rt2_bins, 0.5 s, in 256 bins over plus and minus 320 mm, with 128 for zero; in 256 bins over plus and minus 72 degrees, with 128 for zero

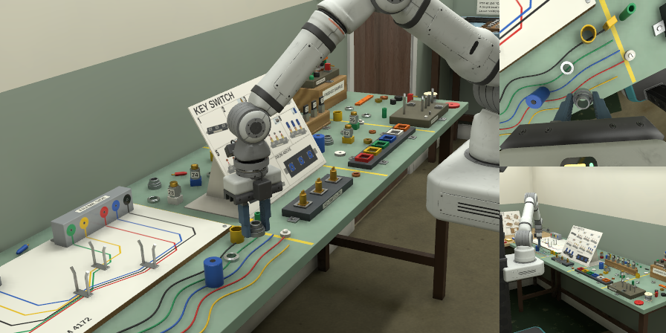R 399 507 82, 0 0 -100, -37 -93 0, 36. Base. Camera -341 1507 683, 56 -75 -35, -81 -58 -6

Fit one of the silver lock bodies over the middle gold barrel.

0 136 78 131 128 128 128 191 128 128 128
